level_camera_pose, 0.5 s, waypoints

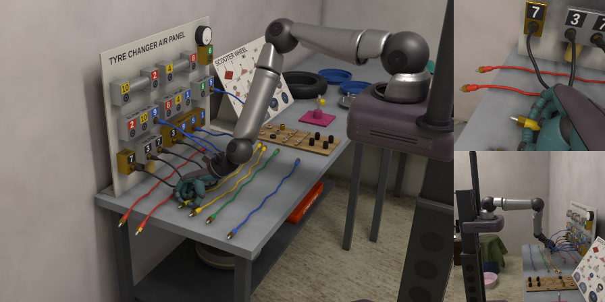R -118 820 1273, -29 88 -38, -79 0 61, 4, tips 18 32 107, 18 60 108, 6 43 74, -10 40 66, -21 39 60. Base. Camera 1616, 0 45 89, 100 -1 0
R471705568471588462421500561004t500500500i500500500m500500500r500500500l500500500 B500500500

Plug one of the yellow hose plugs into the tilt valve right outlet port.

R470705568472588462420500561000t501514493i503484493m500500497r500500497l500500497
